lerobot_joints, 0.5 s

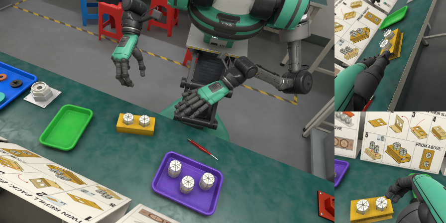R joints 37 104 -30 139 63 -48 90, 446 -269 968, 17 39 -91, 91 -41 0, 50, tips 15 14 124, 24 79 125, 6 80 126, -10 40 66, -21 39 59. L joints 35 28 -47 125 36 -72 9, 412 -37 852, 10 -11 -99, -58 80 -15, 29, tips 55 -104 74, 27 -142 99, 4 -153 102, -17 -145 97, -40 -121 88. Torso joints 218. Base. Camera 994 -106 1470, -65 -5 -75, -20 97 11
{"right_j1.pos": 37.0, "right_j2.pos": 103.7, "right_j3.pos": -30.5, "right_j4.pos": 139.0, "right_j5.pos": 63.4, "right_j6.pos": -47.6, "right_j7.pos": 89.8, "right_grip.pos": 52, "right_thumb_x.pos": 14.9, "right_thumb_y.pos": 14.5, "right_thumb_z.pos": 124.1, "right_index_x.pos": 23.9, "right_index_y.pos": 78.9, "right_index_z.pos": 125.0, "right_middle_x.pos": 6.2, "right_middle_y.pos": 79.9, "right_middle_z.pos": 125.8, "right_ring_x.pos": -10.0, "right_ring_y.pos": 40.2, "right_ring_z.pos": 66.2, "right_little_x.pos": -21.1, "right_little_y.pos": 38.7, "right_little_z.pos": 59.4, "left_j1.pos": 35.4, "left_j2.pos": 28.1, "left_j3.pos": -47.3, "left_j4.pos": 124.8, "left_j5.pos": 35.7, "left_j6.pos": -71.5, "left_j7.pos": 8.5, "left_grip.pos": 30, "left_thumb_x.pos": 55.2, "left_thumb_y.pos": -103.8, "left_thumb_z.pos": 74.2, "left_index_x.pos": 26.9, "left_index_y.pos": -141.7, "left_index_z.pos": 99.5, "left_middle_x.pos": 4.4, "left_middle_y.pos": -153.4, "left_middle_z.pos": 102.0, "left_ring_x.pos": -17.2, "left_ring_y.pos": -144.9, "left_ring_z.pos": 97.5, "left_little_x.pos": -39.6, "left_little_y.pos": -120.8, "left_little_z.pos": 87.9, "t1.pos": 217.8, "forward.pos": 0.0, "left.pos": 0.0, "turn_left.pos": 0.0}

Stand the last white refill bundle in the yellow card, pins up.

{"right_j1.pos": 38.2, "right_j2.pos": 105.9, "right_j3.pos": -30.9, "right_j4.pos": 140.1, "right_j5.pos": 65.5, "right_j6.pos": -46.5, "right_j7.pos": 90.1, "right_grip.pos": 52, "right_thumb_x.pos": 15.0, "right_thumb_y.pos": 13.8, "right_thumb_z.pos": 124.1, "right_index_x.pos": 23.9, "right_index_y.pos": 79.0, "right_index_z.pos": 125.0, "right_middle_x.pos": 6.3, "right_middle_y.pos": 79.9, "right_middle_z.pos": 125.8, "right_ring_x.pos": -10.0, "right_ring_y.pos": 40.2, "right_ring_z.pos": 66.1, "right_little_x.pos": -20.8, "right_little_y.pos": 38.7, "right_little_z.pos": 59.6, "left_j1.pos": 35.4, "left_j2.pos": 28.1, "left_j3.pos": -47.3, "left_j4.pos": 124.9, "left_j5.pos": 35.7, "left_j6.pos": -71.5, "left_j7.pos": 8.6, "left_grip.pos": 30, "left_thumb_x.pos": 55.3, "left_thumb_y.pos": -103.7, "left_thumb_z.pos": 74.2, "left_index_x.pos": 26.7, "left_index_y.pos": -143.5, "left_index_z.pos": 96.6, "left_middle_x.pos": 4.4, "left_middle_y.pos": -153.5, "left_middle_z.pos": 101.8, "left_ring_x.pos": -17.1, "left_ring_y.pos": -144.8, "left_ring_z.pos": 97.5, "left_little_x.pos": -39.6, "left_little_y.pos": -122.9, "left_little_z.pos": 84.8, "t1.pos": 217.7, "forward.pos": 0.0, "left.pos": 0.0, "turn_left.pos": 0.0}
